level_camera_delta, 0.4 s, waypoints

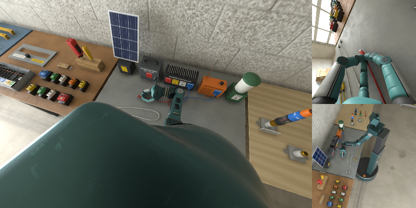R -89 694 400, -84 53 10, 53 85 -6, 1, tips 0 -6 150, 8 5 152, -9 5 151. Base. Head 41 64. Camera 720, 0 90 44, 100 0 0

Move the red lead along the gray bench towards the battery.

R384397516504508526499t500504498i488493493m511493493 B500500500
